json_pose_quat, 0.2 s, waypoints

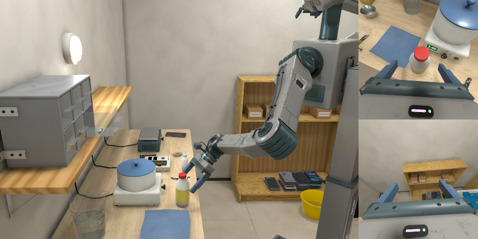R 388 -567 1615, 61 -62 -50, -71 -70 1, 110. L 317 591 952, 30 63 -72, 90 -43 0, 110. Camera -417 1391 1590, 66 -68 -32, -72 -70 0
{"right": {"position": [0.388, -0.567, 1.615], "rotation": [0.199, 0.799, -0.330, 0.461], "gripper": 0.110}, "left": {"position": [0.317, 0.591, 0.952], "rotation": [0.200, -0.783, -0.496, -0.317], "gripper": 0.110}}

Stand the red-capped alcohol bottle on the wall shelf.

{"right": {"position": [0.389, -0.567, 1.615]}, "left": {"position": [0.331, 0.616, 0.922], "gripper": 0.079}}
